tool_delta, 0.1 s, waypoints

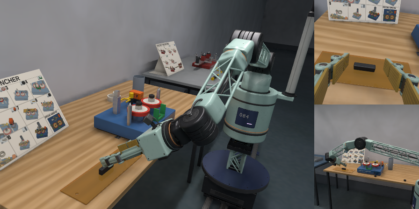R -100 491 755, -73 58 37, 46 1 89, 92. Base. Camera 570, 3 36 93, 100 -9 0

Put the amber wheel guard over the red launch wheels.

R490499523 B500500500
